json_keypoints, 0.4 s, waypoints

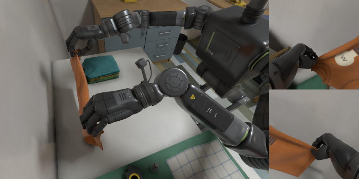R 728 -140 1023, 59 -1 -81, 81 -1 59, 0, tips 16 43 122, 21 58 125, 4 56 124, -13 53 121, -27 55 109. L 729 162 1024, 59 0 -81, -81 1 -59, 0, tips 18 -48 122, 23 -61 127, 3 -54 125, -12 -50 122, -27 -52 109. Base. Camera 714 350 1364, -30 -57 -77, -92 38 7
{"right": {"points": [657.7, -139.6, 1119.8, 720.1, -140.4, 1016.8, 736.3, -140.5, 1028.6], "thumb": [16.2, 43.1, 121.6], "index": [20.8, 57.8, 124.8], "middle": [3.7, 56.1, 123.9], "ring": [-12.6, 53.0, 121.5], "little": [-27.4, 55.1, 109.4]}, "left": {"points": [658.7, 162.5, 1120.5, 721.3, 162.2, 1017.7, 737.5, 162.1, 1029.4], "thumb": [17.8, -47.6, 122.0], "index": [22.9, -61.0, 126.9], "middle": [3.4, -54.5, 124.7], "ring": [-12.4, -50.2, 121.8], "little": [-27.3, -52.0, 109.0]}, "base": [0.0, 0.0, 0.000]}

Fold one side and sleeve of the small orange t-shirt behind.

{"right": {"points": [621.4, -139.5, 1088.5, 683.5, -140.1, 985.4, 699.7, -140.3, 997.0], "thumb": [17.0, 51.5, 118.6], "index": [20.3, 49.9, 121.9], "middle": [3.9, 53.9, 122.9], "ring": [-12.6, 52.9, 121.5], "little": [-27.3, 55.0, 109.4]}, "left": {"points": [622.4, 162.7, 1087.9, 684.6, 162.4, 984.8, 700.8, 162.3, 996.5], "thumb": [17.4, -57.5, 117.6], "index": [20.7, -46.2, 121.7], "middle": [4.0, -51.2, 123.2], "little": [-27.2, -52.0, 109.0]}, "base": [-0.1, -0.2, 0.000]}
